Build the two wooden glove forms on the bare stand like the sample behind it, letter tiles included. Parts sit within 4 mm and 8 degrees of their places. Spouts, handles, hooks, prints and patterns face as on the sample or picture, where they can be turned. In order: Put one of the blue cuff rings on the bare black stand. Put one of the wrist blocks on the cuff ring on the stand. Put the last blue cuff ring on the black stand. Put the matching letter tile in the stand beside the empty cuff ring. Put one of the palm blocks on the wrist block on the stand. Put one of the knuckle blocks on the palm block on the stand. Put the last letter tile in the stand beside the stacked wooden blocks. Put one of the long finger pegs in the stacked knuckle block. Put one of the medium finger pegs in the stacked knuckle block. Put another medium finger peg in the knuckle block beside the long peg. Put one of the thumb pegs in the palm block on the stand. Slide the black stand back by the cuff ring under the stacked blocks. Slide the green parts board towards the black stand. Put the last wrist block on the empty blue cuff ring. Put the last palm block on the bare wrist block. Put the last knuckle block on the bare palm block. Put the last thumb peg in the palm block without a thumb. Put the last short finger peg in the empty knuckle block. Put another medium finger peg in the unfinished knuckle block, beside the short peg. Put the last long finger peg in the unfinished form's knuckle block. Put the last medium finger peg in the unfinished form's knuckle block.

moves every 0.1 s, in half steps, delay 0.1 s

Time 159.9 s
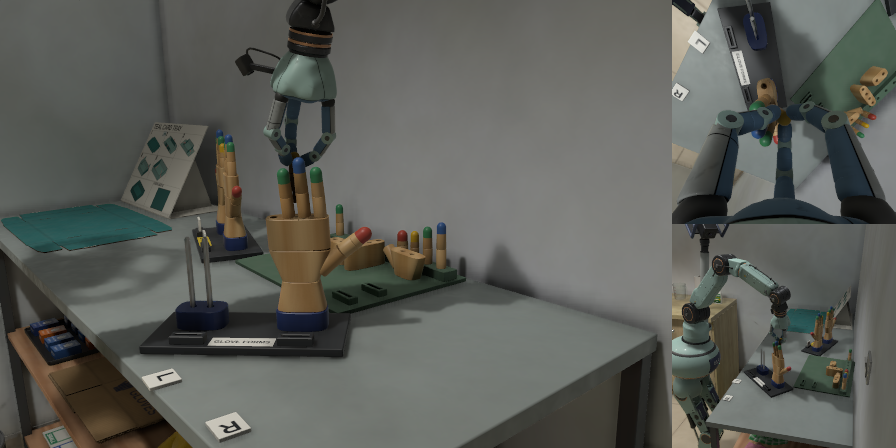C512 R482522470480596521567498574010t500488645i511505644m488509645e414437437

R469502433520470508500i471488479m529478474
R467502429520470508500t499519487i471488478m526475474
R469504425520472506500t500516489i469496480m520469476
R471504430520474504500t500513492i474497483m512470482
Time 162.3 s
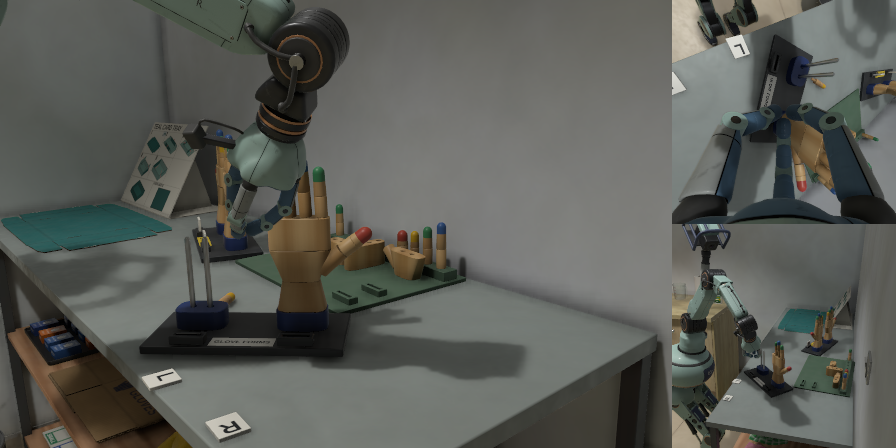C512 R468540440461583539531471591007t500489647i510506646m490505647e413454421

hold
hold
R498500498t500499500m500501500
Rt500490503i509505503m491505503
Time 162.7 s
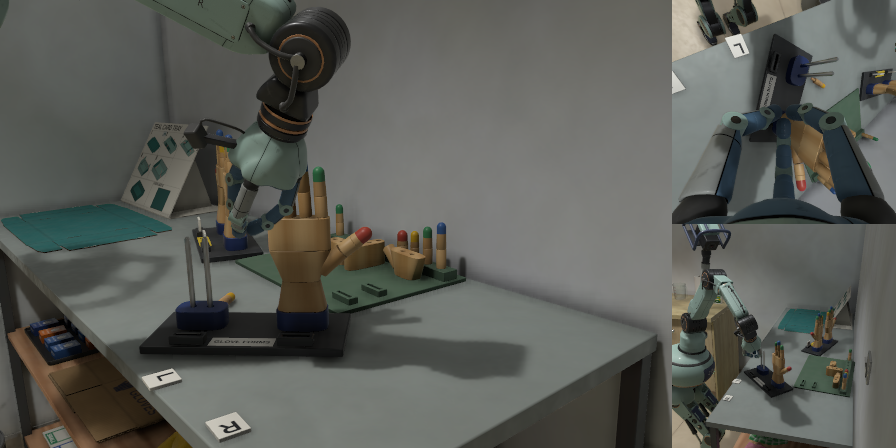C512 R468540440461583539531471591007t500489647i510506646m490505647e413454421

Rt500467507i528516507m472517507
Rt500449505i548528504m452528504
Rt500448499i552530497m448530497
Rt500460494i538522494m462522493
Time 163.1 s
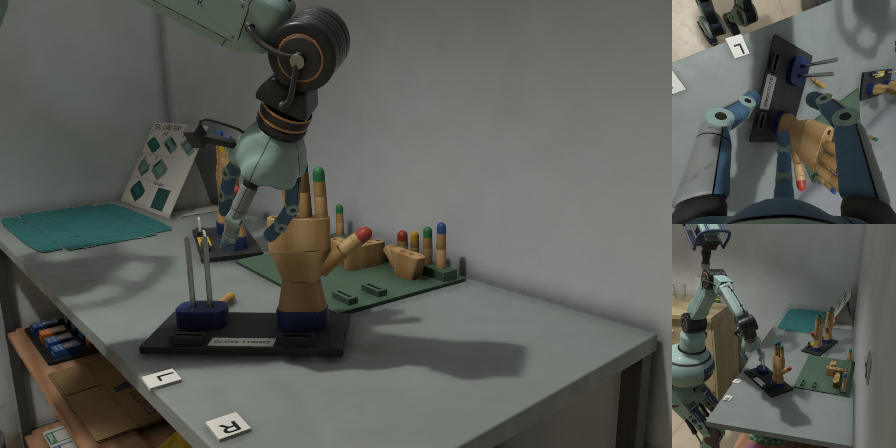C512 R468540440461583539531471591082t500450654i542524654m458524654e413454421

Rt500475493
Ri508505497
hold
hold
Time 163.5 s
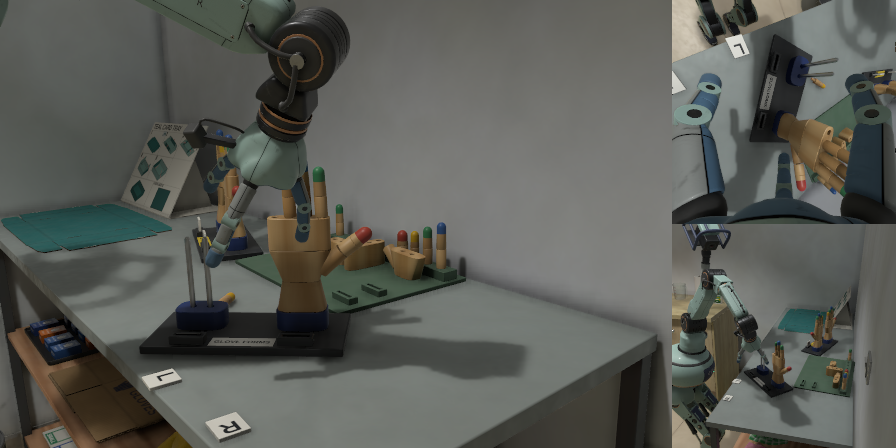C512 R468540440461583539531471591142t500417647i570541647m430541647e413454421

R492508498496504498500t500507501i495497500m505497500
R484516496490510498500t500514501i490494500m510494500
R472526494484516496500t500513500
R464534493478522494500t500509499i492495499m508495499
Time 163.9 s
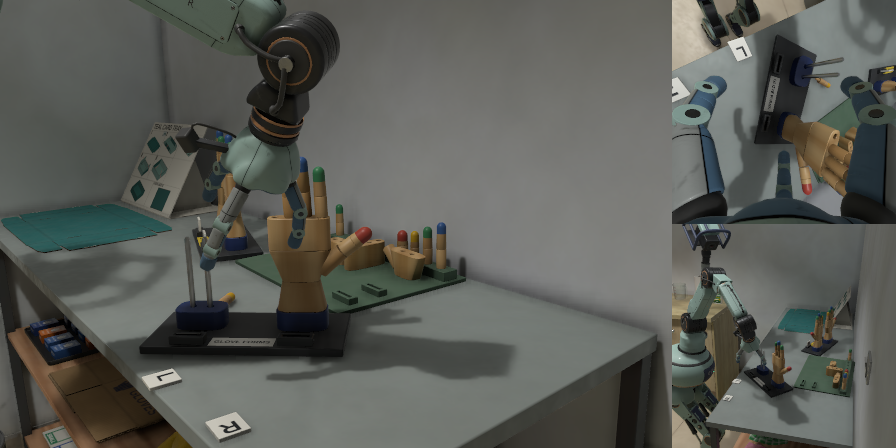C512 R466542440464585537535476591131t500426648i563537647m437537647e411452422

R460538489474526492500t500506499i491495499m509495499
R460540489474526492500t500505500i491495500m509495500
R460540491476526492500t500506500i490494500m510494500
R460540491478526490500t500506500i490494500m511494500
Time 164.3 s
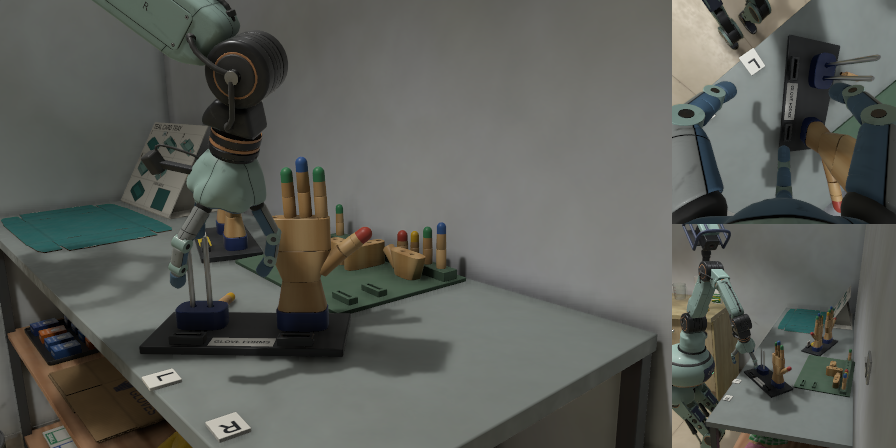C512 R457551437474593527551489585110t500435647i553531647m447531647e402446424

R460540489478526488500t500507500i490494500m510494500
R460540491478528488500t500508500i490494500m510494500
R460542491478528488500t500508500i490494497m510494496
R460544491480528488500t500509500i490494493m510494493
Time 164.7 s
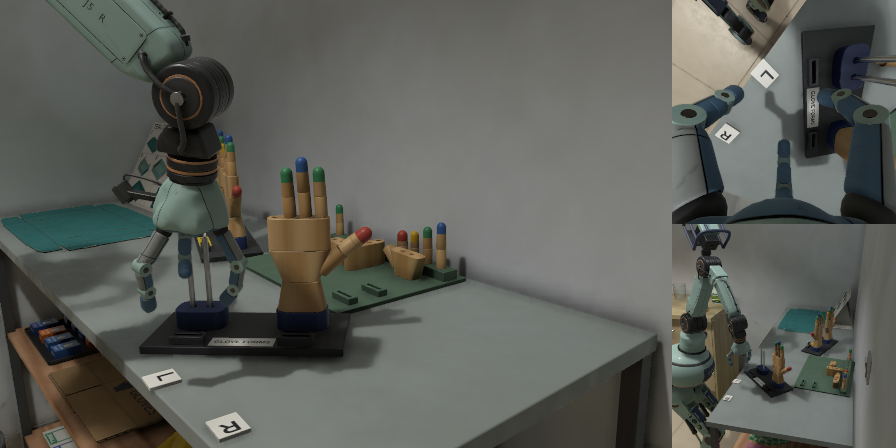C512 R449560435487598515567498574086t500444647i542524647m458524647e393442426

R460550489482528488500t500509500i490494489m510494489
R462554491484526486500t500509499i493496491m505498494
R470556493486522488500t500512493i496498494m504498494
R480554494490514492500t500512490i497499496m503498496
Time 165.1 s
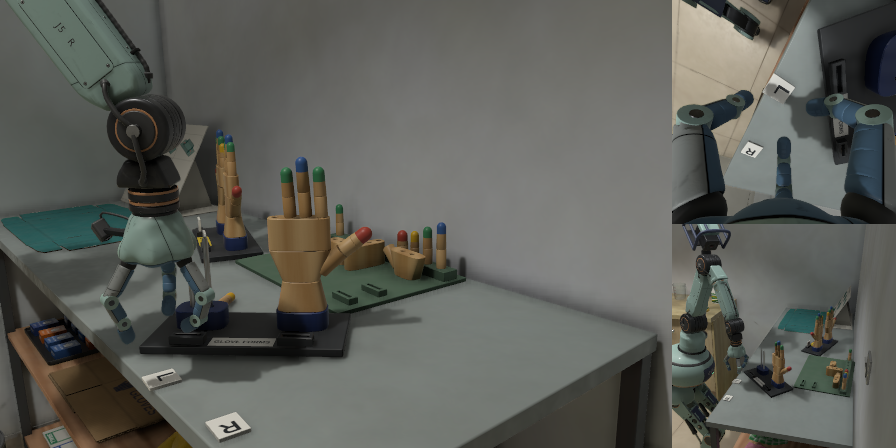C512 R441572432498600503581499559061t500455646i530517636m469518637e388440427

R490540496496508496500t500511488i498499497m503498496
R496524498t500510495i493496496m506496497
R500512500500500500500t500499501i500500499m500500499
Rt500500499
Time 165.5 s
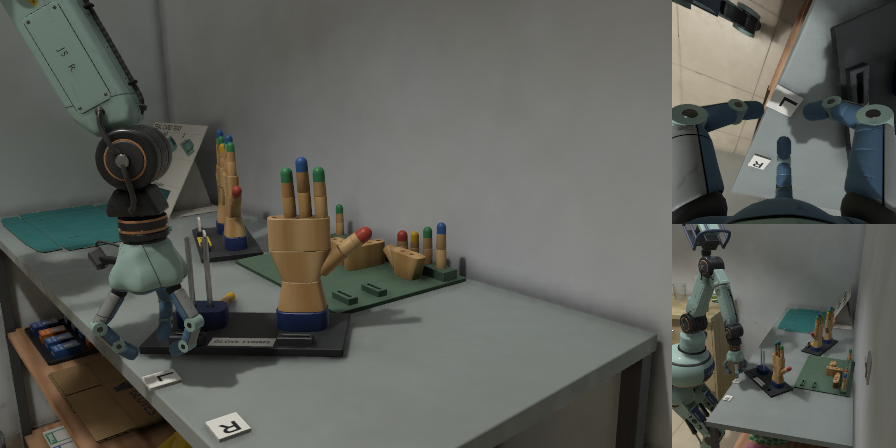C512 R439579432501600500584499555044t500469635i525515632m474515633e393442429

Rt500502498i497498499m503498498
Rt500501497i501501501m499501500
hold
Rt500499498
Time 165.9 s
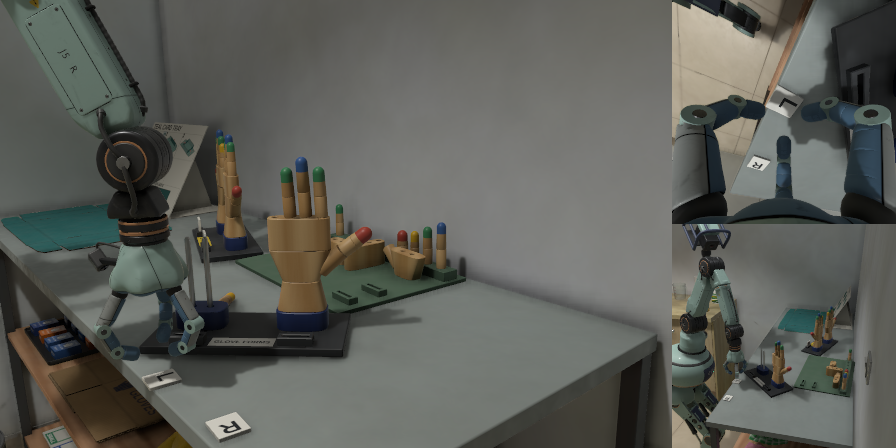C512 R439580432501600500584499555043t500469634i525515632m475514632e393442429

hold
Ri501500500
R500502500t500498502i503501503m497501503
R500510500t500498503
R500520500t500498503
R500528500
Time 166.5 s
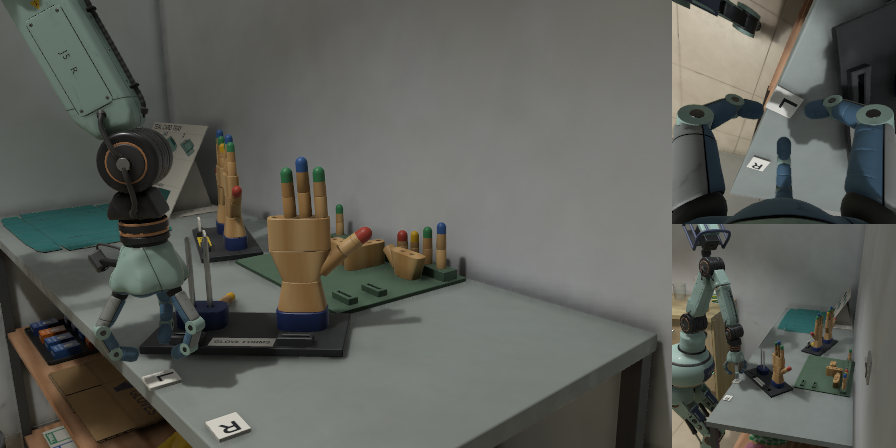C512 R439580432501600500584499555051t500467634i529517635m471517635e394443429

R500530500
R502528500
R500524500
R500518500t500500499
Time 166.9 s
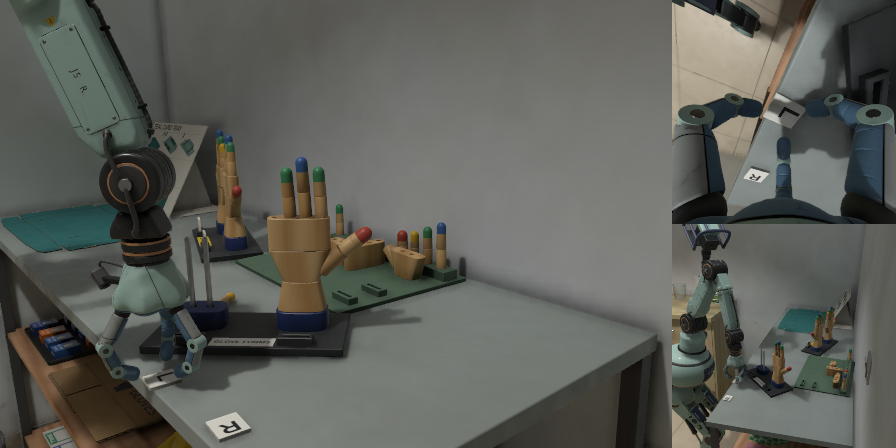C512 R439587432501600500584499555053t500466636i530517636m470517635e400446430

R500512500
R500510500t500499500
R500508500t500500501
hold
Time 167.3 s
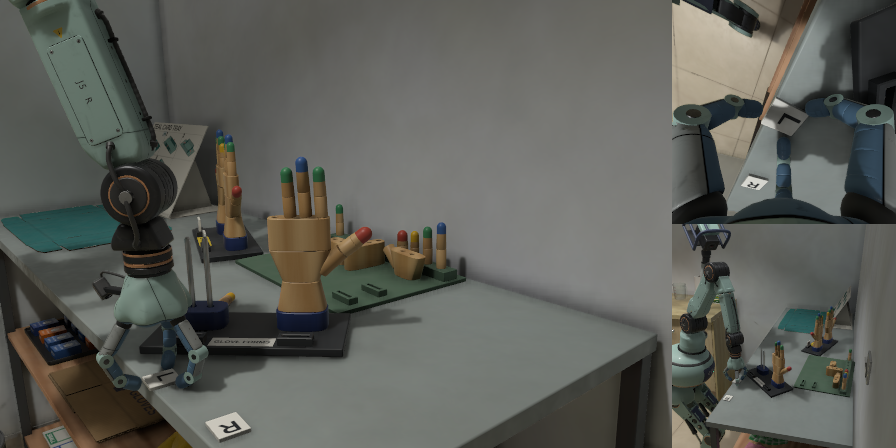C512 R439590432501600500584499555053t500466635i530517635m470517635e402448431

hold
hold
Rm501501501
hold
Ri500501501
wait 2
R498506500t500505497i495498498m505498498
R500508500i495498497m505498497
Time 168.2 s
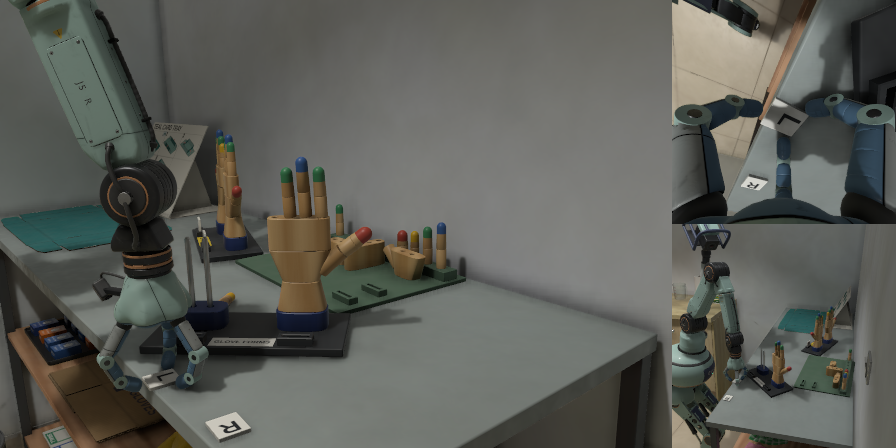C512 R439590432501600501584499555053t500466636i530517635m470517635e402448431

Rt500504497
Ri497498499m503498499
Ri496497500m504498500
Rt500501500i499499500m501499500
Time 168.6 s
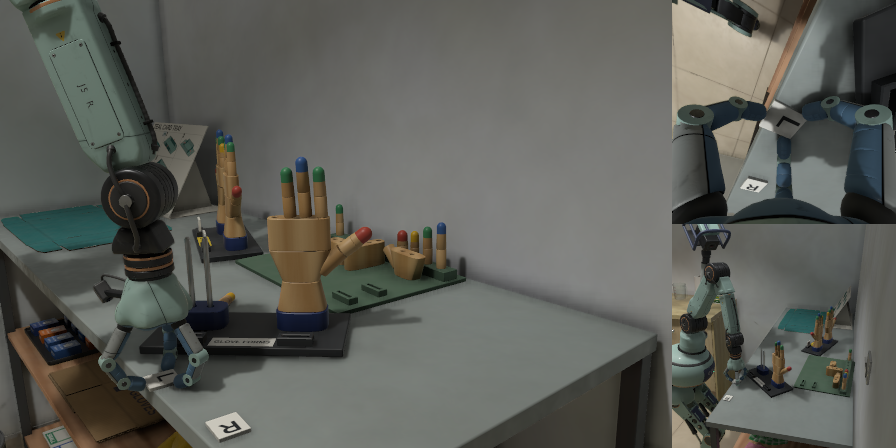C512 R439591432501600501584499555044t500470633i526515632m474515632e403448431

Rt500498501i498499499m502499499
Rt500501501i496498498m505498498
Rt500501500
R500496500
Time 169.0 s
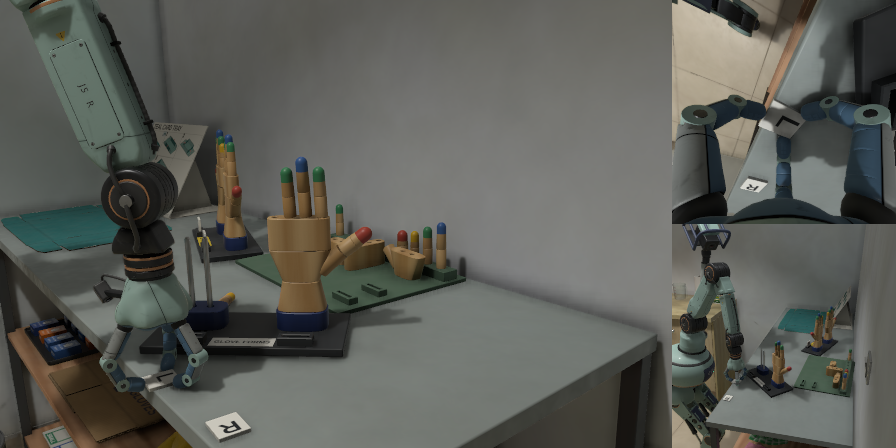C512 R439591432501600500584499555043t500470633i525514632m475514632e403448431

R502492502i495498498
R504488502
R506488502
R508488500
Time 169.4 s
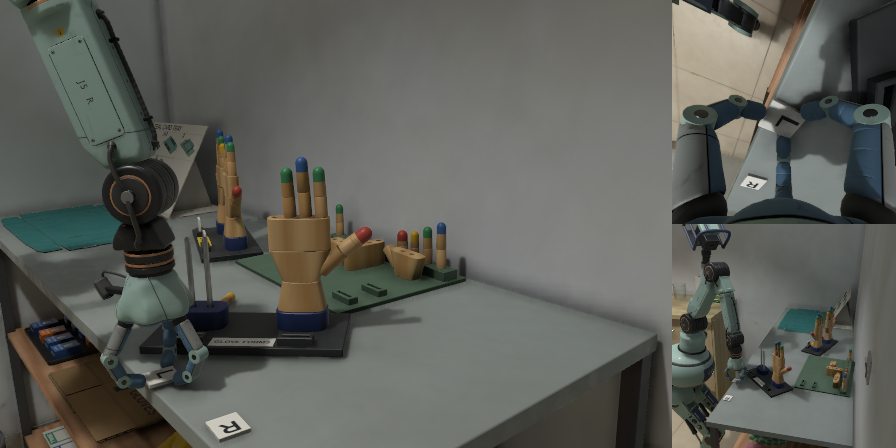C512 R440589432501600500584499555042t500470634i526514632m475514632e402447431

R508486500
R508486500i495499498
R508486500
R508488500
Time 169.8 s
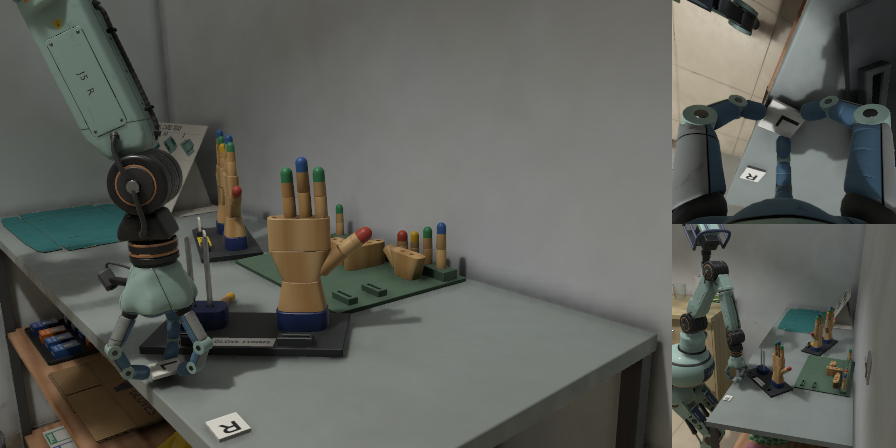C512 R441587432501600500584499555042t500470634i525514632m475514632e400446430

R506490500
R504494500
hold
hold
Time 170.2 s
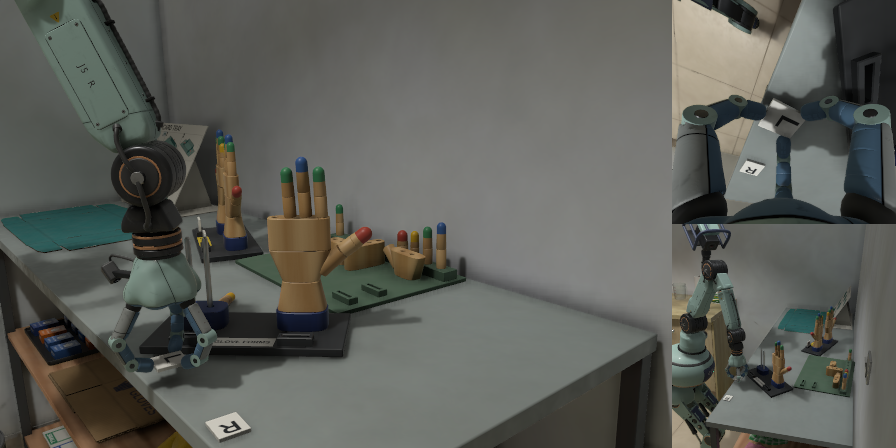C512 R443584432501600500584499555042t500470634i525514632m475514632e399446430

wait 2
R500488500
R500470500
R500446500500498500500
R502426502
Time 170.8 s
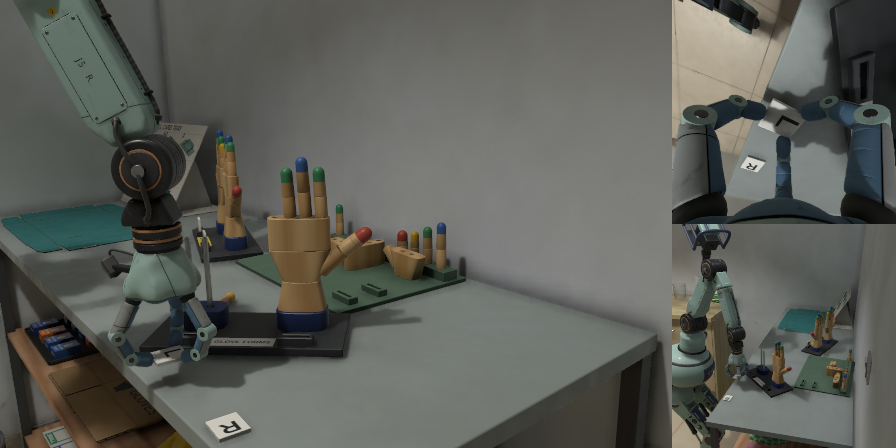C512 R443581432501600500584499555042t500470634i525514632m475514632e396444429

R504410506500496500500
R506398508500494502500
R510394512500490502500
R514396516500486500500
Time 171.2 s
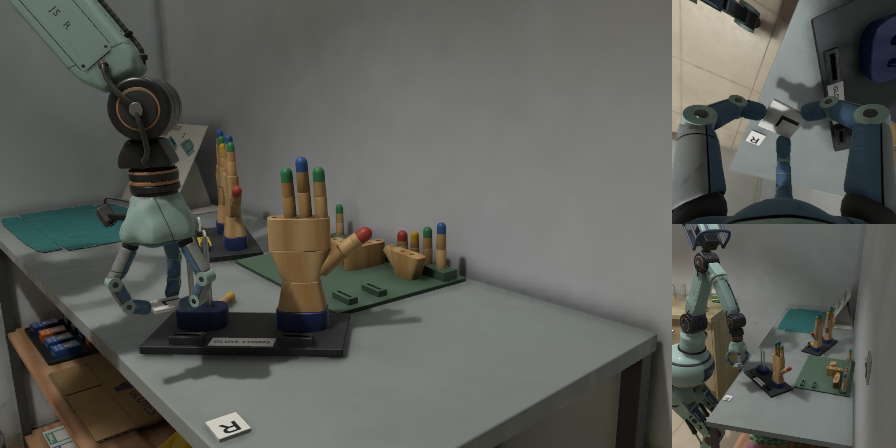C512 R444562433501600501582499557042t500470634i525514632m475514632e382437427

R520398524500482500500
R527402530500476502500
R533414535500470502500
R537426541500466500500
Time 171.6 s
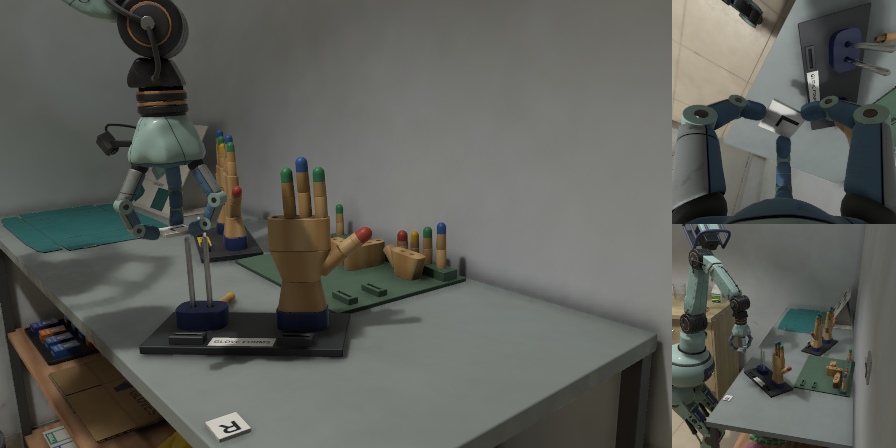C512 R448539438501600501573499568042t500470634i525514632m475514632e372435426

R537442545500466500500
R539458545500464500500
R539470543500464500500
R539476545500464500500
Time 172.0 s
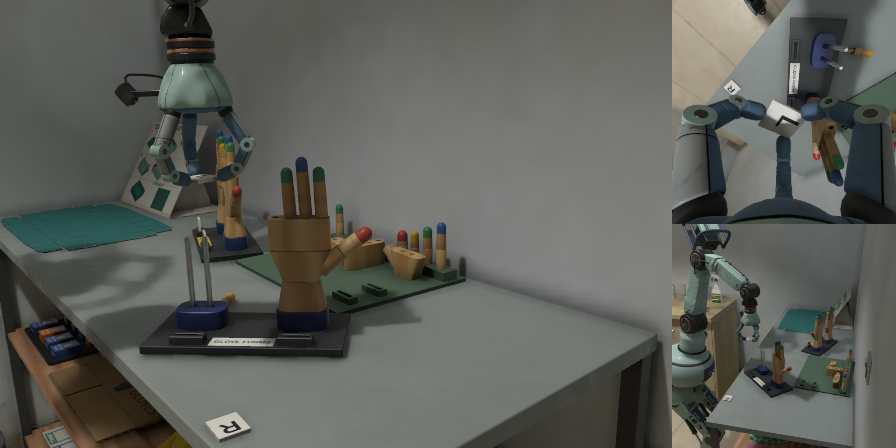C512 R456526447501600500553500585042t500470634i525514632m475514632e375436427

R539480545500464500500
R539482545502464500500
R539484545502464500500
R539484545500464500500
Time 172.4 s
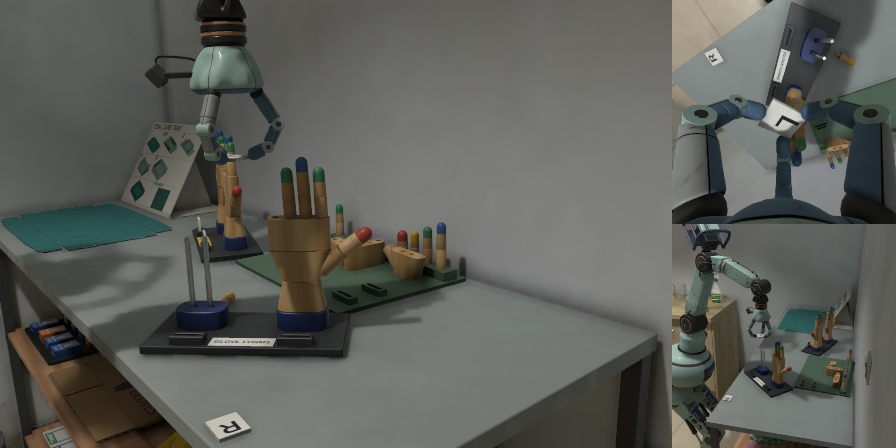C512 R464521457500600500528500596042t500470634i525514632m475514632e383439430

R537486543500464500500
R537488543502464500500
R539490543502464500500m505499497
R539492545500464500500
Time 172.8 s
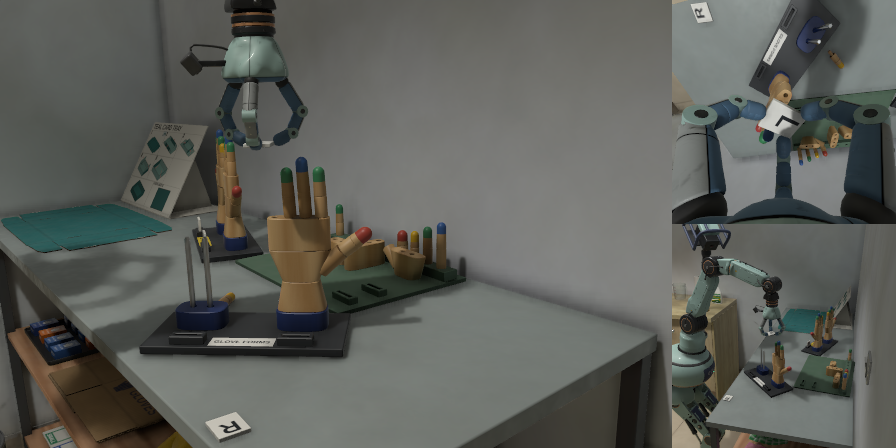C512 R473517467500600500501500600042t500470634i525514632m475514632e392443435

R539494545500464500500
R539494543502464500500m505499498
R539498543502464500500
R539502543500464498500i495500498
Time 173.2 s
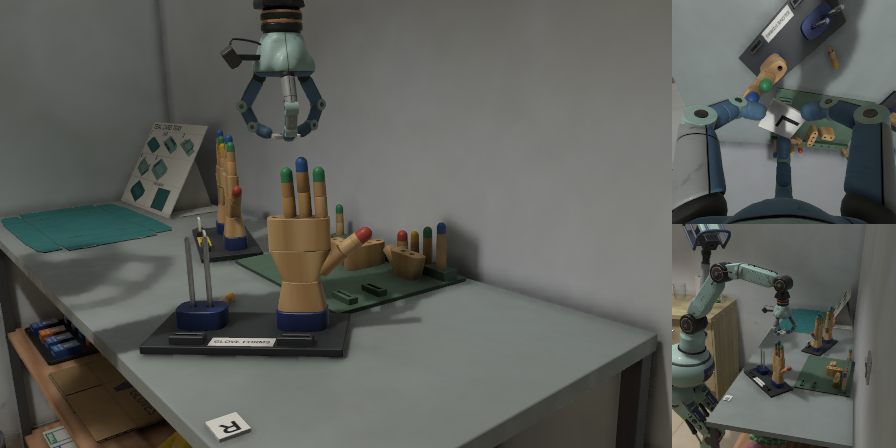C512 R481516476499600500473499596042t500470634i525514632m475514632e402450441

R539510545500464498500
R537520545502464500500
R537542543502466500500i495499498
R537564541502468500500
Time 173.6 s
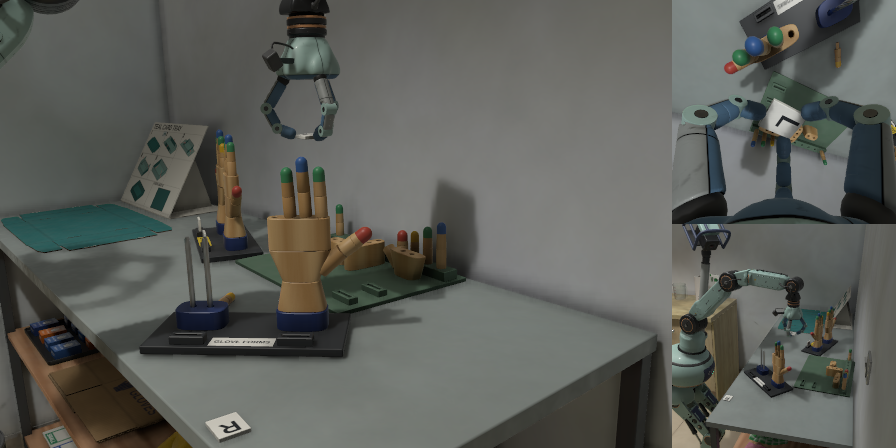C512 R488517485499600500451500587042t500470634i525514632m475514632e412461447

R531584535500472500500
R525594530500476498500
R520602522502482498500
R514604516502486500500
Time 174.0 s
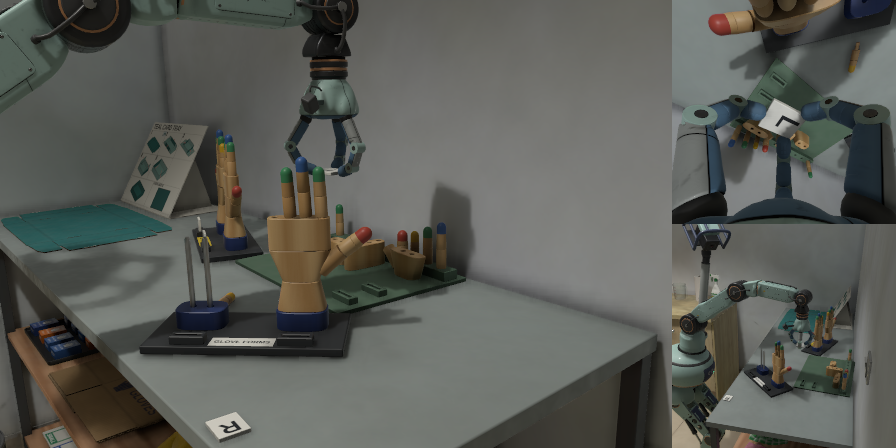C512 R496535494499600500430499572042t500470633i525514632m475514632e420472453

R510604512500490500500
R508606510500494498500
R506604506502496498500
R502602504
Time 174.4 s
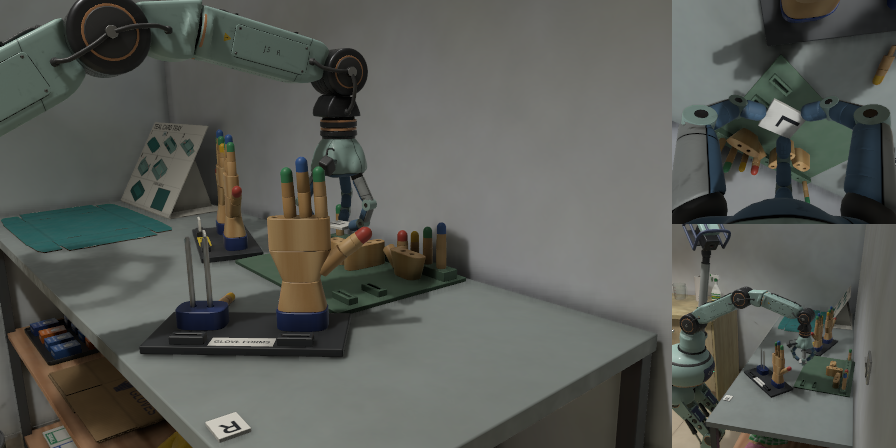C512 R499558497499600500425499566042t500470633i525514632m475514632e424480456

R502586502
R500570502
R500546500
R500524500
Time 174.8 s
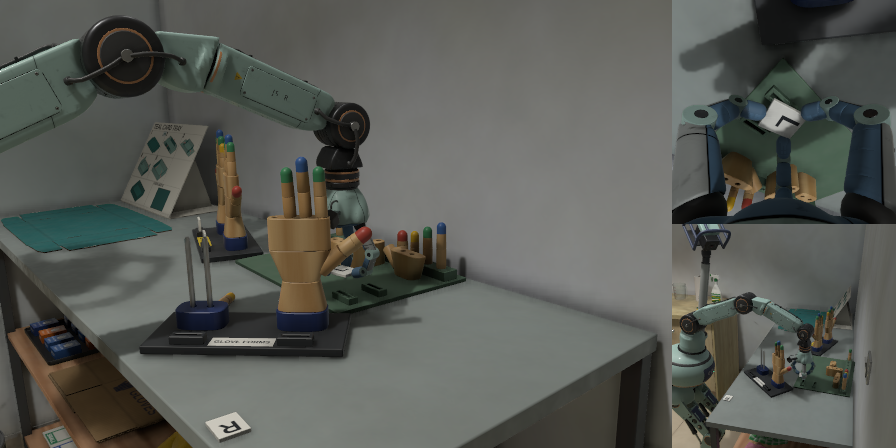C512 R499578498499600501424499565042t500470633i525514632m475514632e427487458

R500510498
hold
hold
hold
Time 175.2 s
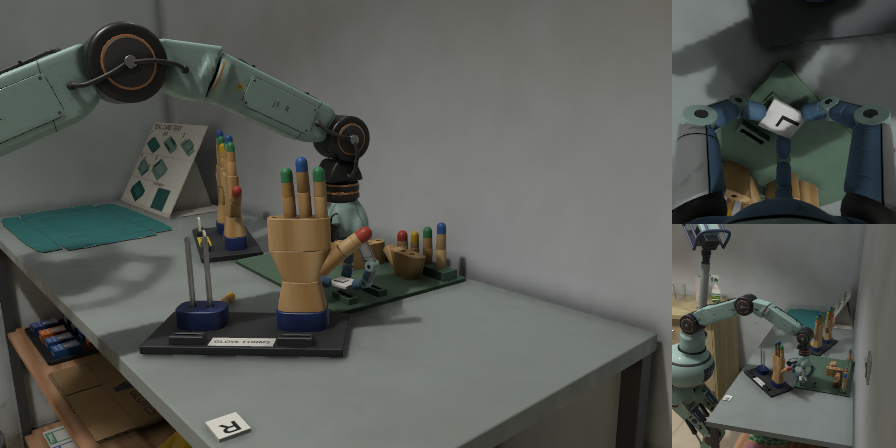C512 R499581497499600501424499565042t500470633i525514632m475514632e428488458

hold
R500508502498498500500
R500516504
R500518504
R500514502500500502500
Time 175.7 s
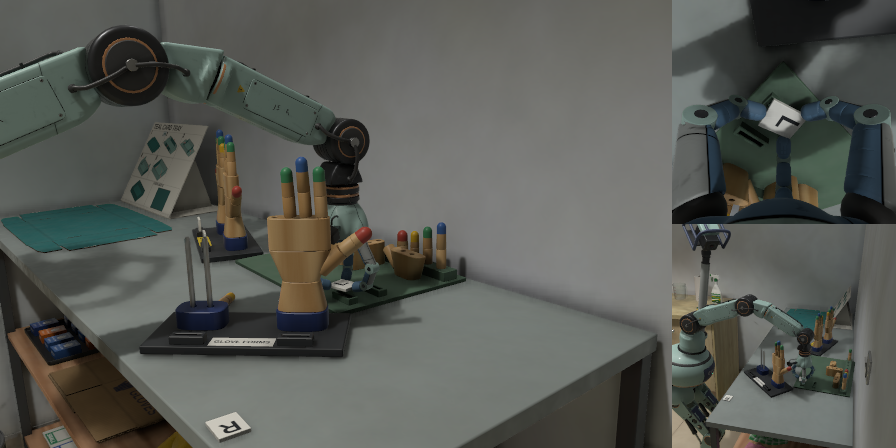C512 R499583498499600500424499564042t500470633i525514632m475514632e428490459

R500512500
R500508500
R500504500
Ri494499498
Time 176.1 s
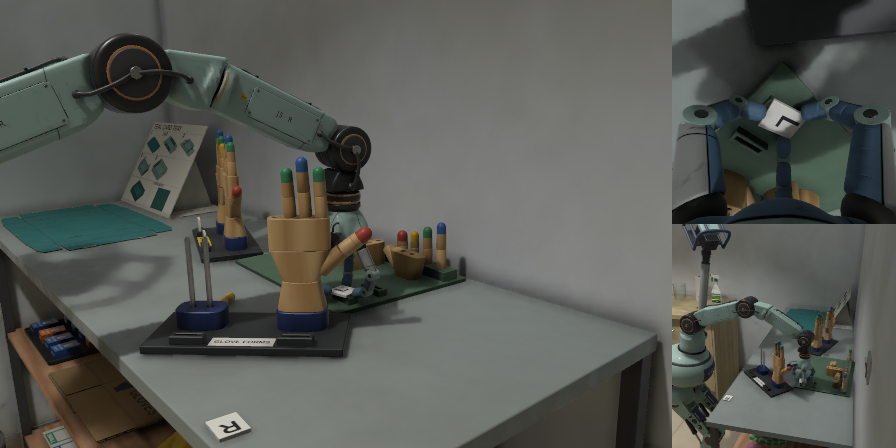C512 R499585498498600500424499564042t500470633i525514632m475514632e429492459

Rt500500501
hold
hold
Rt500499500i497499499m503500499
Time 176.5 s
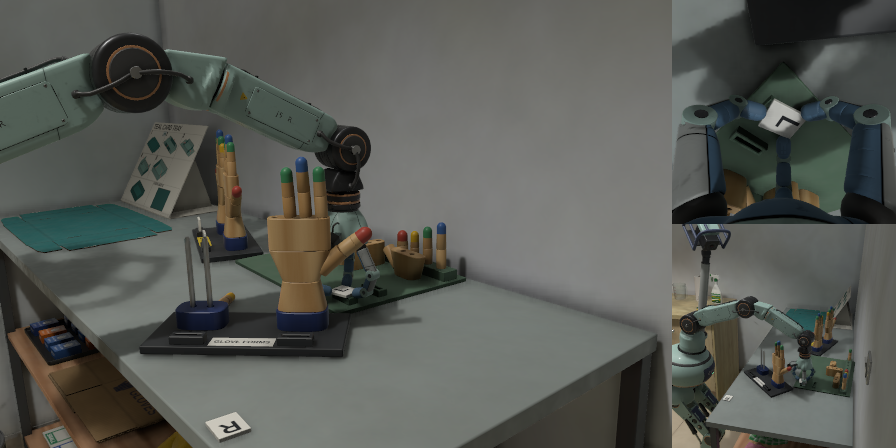C512 R499585498498600500424499564042t500470633i525514632m475514632e429492459

Rt500500499i499500500m501500500
Rt500498500i502501500m498501500
Rt500496502i504502502m496502502
Rt500496502
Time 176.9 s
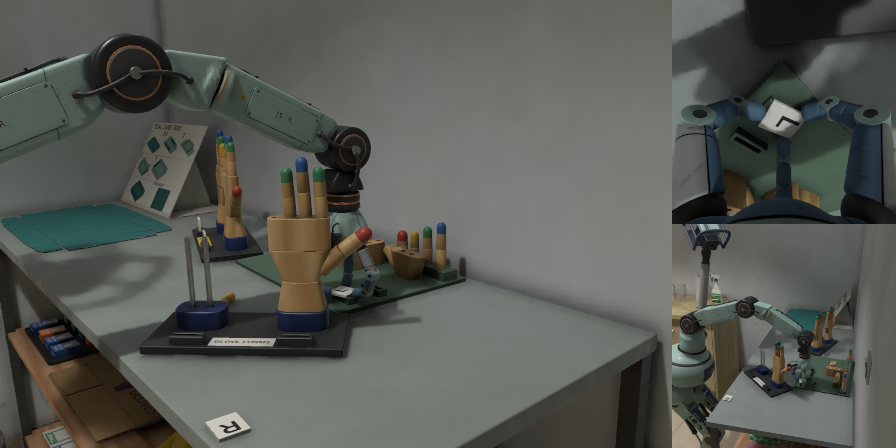C512 R499585498498600500424499564044t500470632i526515632m474514632e429492459

hold
hold
Rt500496502
R500496500
R500482502t500496502
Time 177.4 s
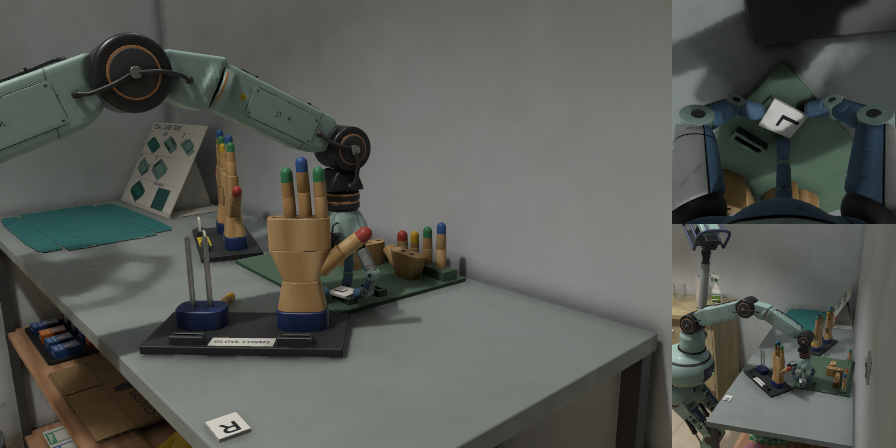C512 R499585498498600500424499564050t500468633i529516634m471516634e429492459

R494472508
R484468518t500501500
R476468528
R471464535m500501500
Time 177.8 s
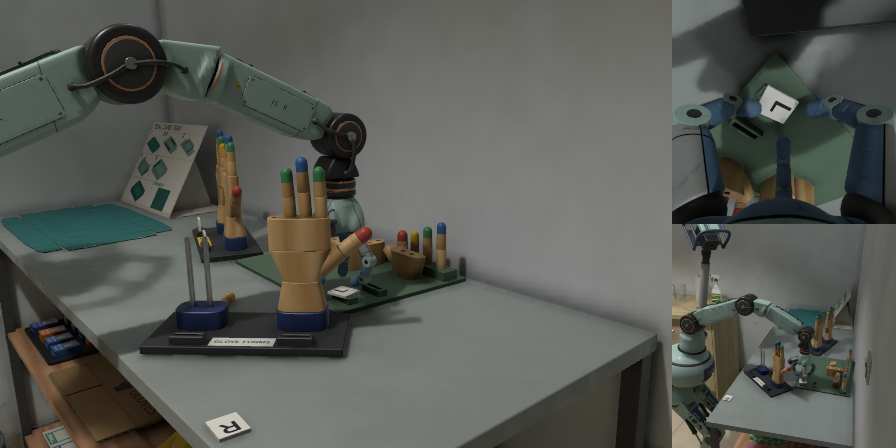C512 R497579501498600500424499564052t500465635i529516634m471516634e427489460

R473466532
R480476522i500501500
R488490512
R496496504
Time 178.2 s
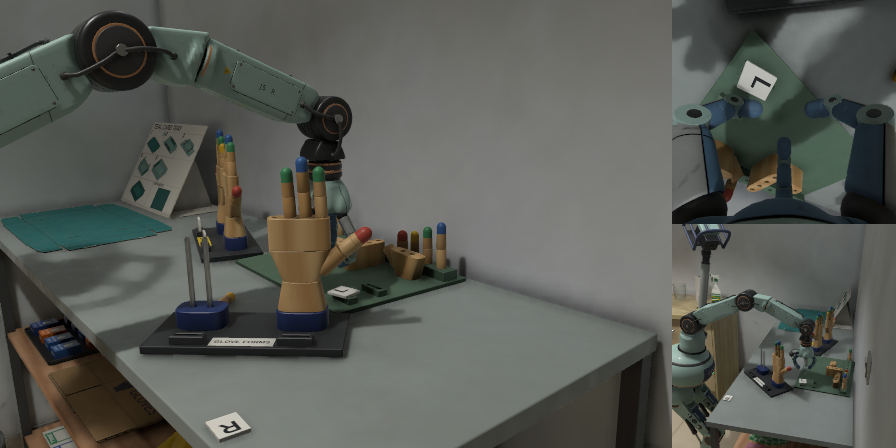C512 R492573507498600500424499564051t500466635i529516634m471517634e423484462

hold
R502500500
hold
hold
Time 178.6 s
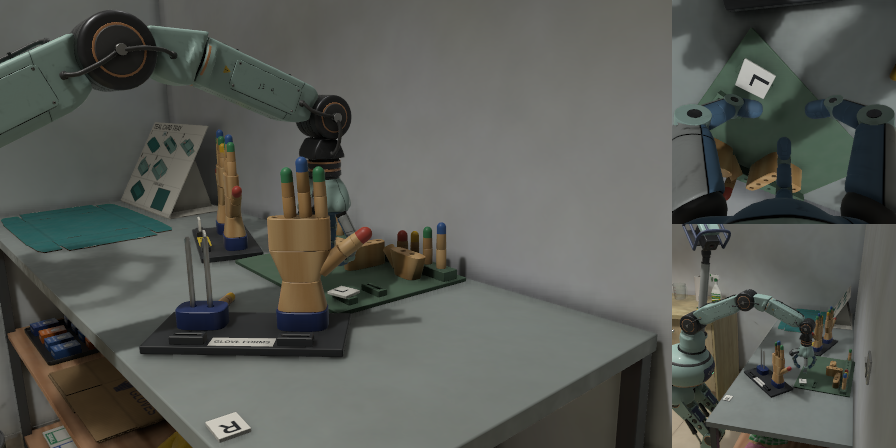C512 R492573507498600500424499564051t500466635i529517634m471517634e423484462

Rt500499501i502501502m498501502
Rt500488508i511506509m489506509
Rt500472513i526515514m474515514
Rt500460511i536521511m464521511
Rt500467505i532518504m468518504
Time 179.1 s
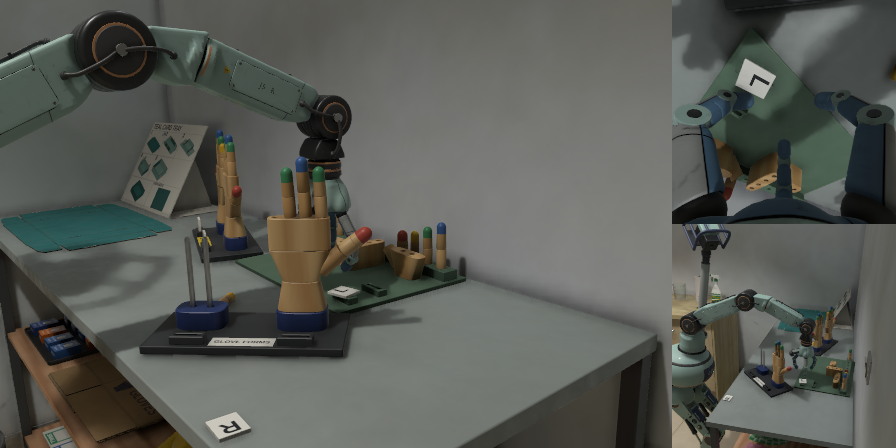C512 R492573507498600500424499564089t500448646i546527646m455526646e423484462

Rt500478499
Ri507504498
hold
hold
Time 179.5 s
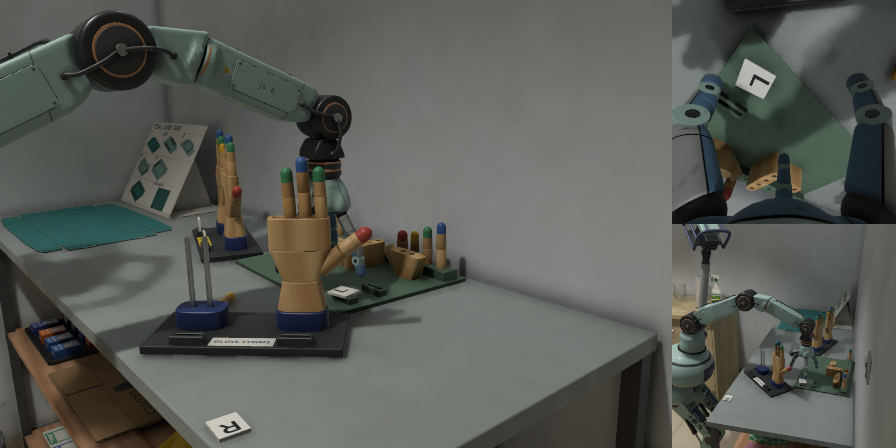C512 R492573507498600500424499564142t500419647i571541647m429541647e423484462

hold
R498500500494500492500t500512500i490494500m511494500
R496502500488500484500t500513500
R496502502482500478500i490495500
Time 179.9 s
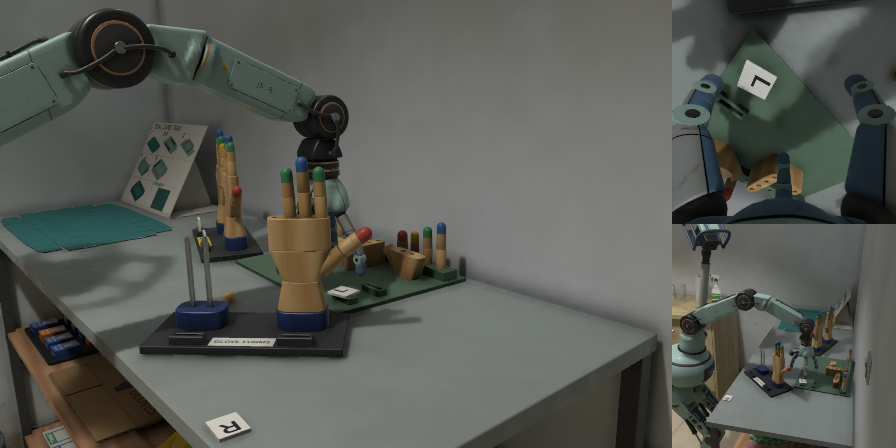C512 R492573507502600497424503564136t500424647i566538647m434538648e422483462

R496504502478500476500t500507499i491495499m508495499
R494502502478500474500t500506500i491495500m509495500
R494502500478500472500t500505500i491494500m510495500
R494502502478500472500t500506500i490494500m510494500
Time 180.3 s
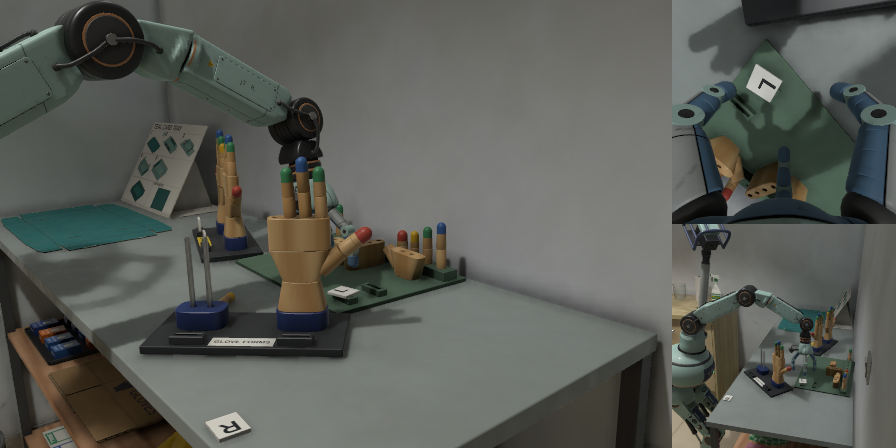C512 R491574507520596482426527562111t500435647i554531647m445531647e417480467

R496504502478500472500t500507500i490494500m510494500
R496506502476500472500t500508500i490495500m510494500
R496506500476500472500t500508500i490494500m510494500
R496504500478500472500t500508500i490494500m510494500
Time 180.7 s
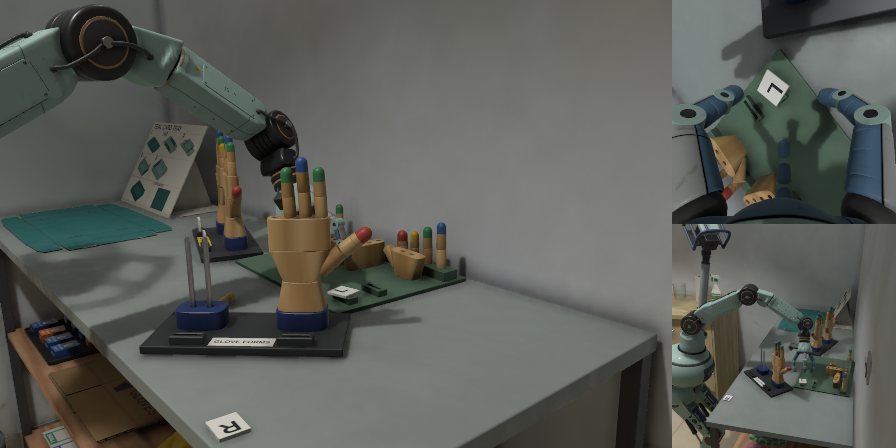C512 R491574507539586466435552555088t500443647i543525647m457525647e412480472

R496504500478500472500t500508500i490494500m510494500
R496506500478500472500t500508500i495497500m505497500
R498508500478500472500t500511500i495497500m505497500
R500506500478500472500t500512500i496498500m504498500
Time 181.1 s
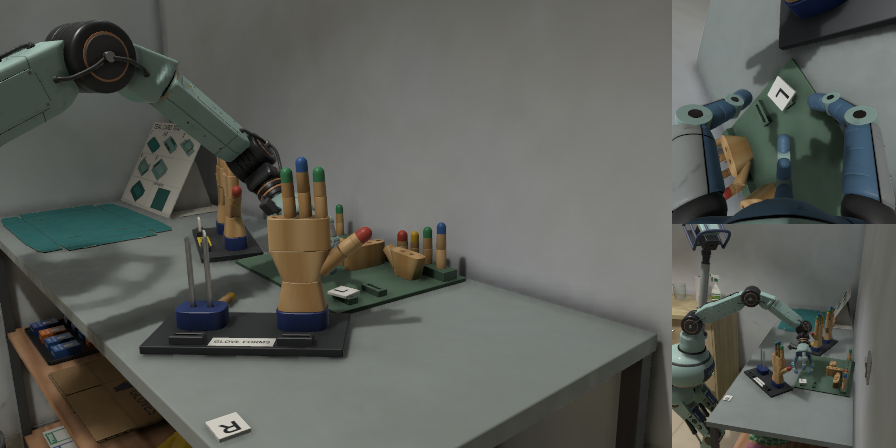C512 R490575506555569453448573545067t500453647i534519647m466519647e409485478

R500508496480500476500t500501500i498499500m502499500
R504508494488500484500t500507498i488493496m512493496
R508508494494500492500t500504500i499500500m501500500
Rt500508499i492496498m508496498
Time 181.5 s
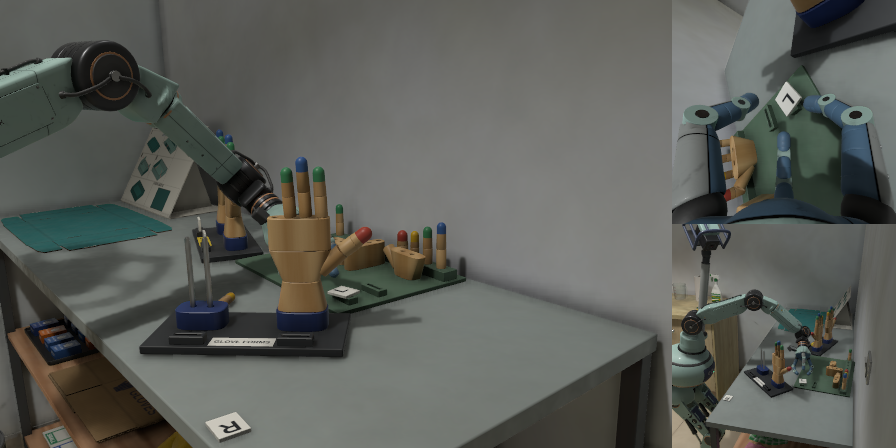C512 R491576505564554445459584535051t500461646i527515646m473515646e408491483

Rt500502501i505503502m495503502
Ri504502501m496502501
hold
hold
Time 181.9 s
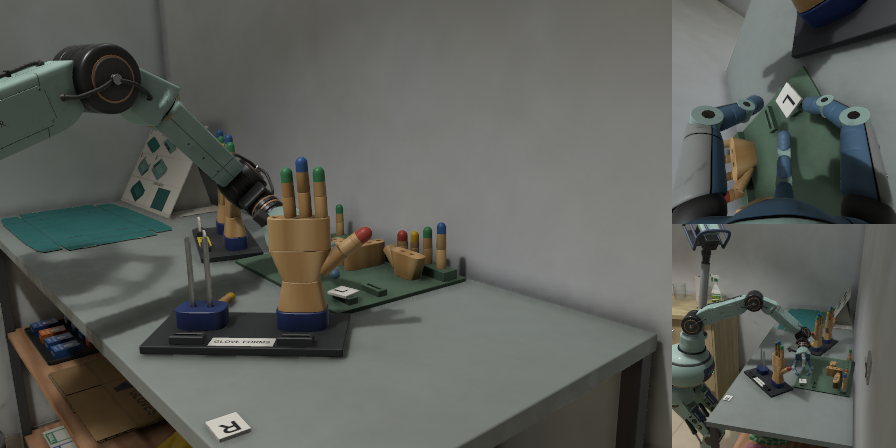C512 R492576505564553445460585535052t500465647i529517647m471517647e409492483

hold
R508506492
R516514486
R522518482
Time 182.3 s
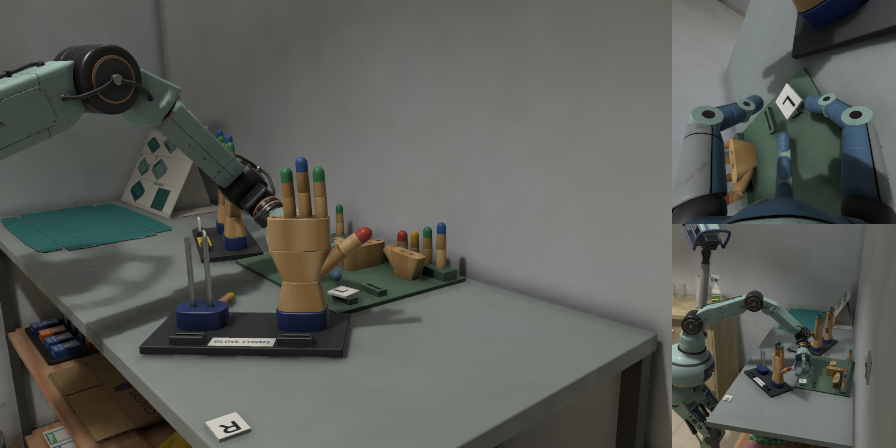C512 R493577504564553445460585535054t500465647i530517647m470517647e409492483

R522518482502498500500
R518516484
R514510488
R508506494
